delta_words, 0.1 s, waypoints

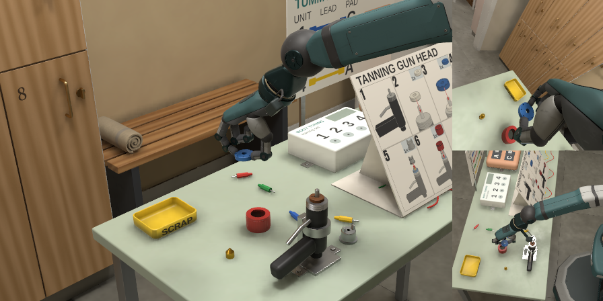R 9 523 1029, 1 100 -1, -83 1 56, 17, tips 17 25 106, 18 68 108, 6 45 63. Camera 704, -2 44 90, 100 5 0

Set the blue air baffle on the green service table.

R left 32 down 41 away 20 cw 1 close 4t500502499i501496498m500500500
